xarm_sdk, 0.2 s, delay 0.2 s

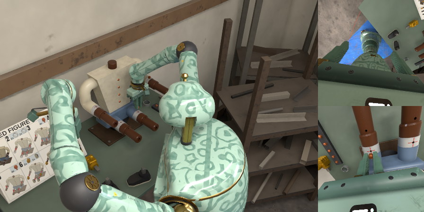R 327 -581 182, 0 0 -100, 57 82 0, 12. L 403 83 512, 0 0 -100, 0 -100 0, 110. Base. Camera 29 788 1268, 11 -78 -61, -99 -15 2
right.set_servo_cartesian([327.4, -580.6, 181.7, -180.0, 0.0, 145.4])
right.set_gripper_position(93)
left.set_servo_cartesian([403.0, 83.0, 512.4, -180.0, 0.1, 0.0])
left.set_gripper_position(850)
base.move(0.0, 0.0, 0.0)

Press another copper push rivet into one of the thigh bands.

right.set_servo_cartesian([328.2, -581.7, 172.1, -179.7, 0.3, 145.4])
right.set_gripper_position(49)
left.set_servo_cartesian([403.0, 83.0, 512.4, -180.0, 0.0, 0.0])
base.move(0.2, -0.1, 0.0)
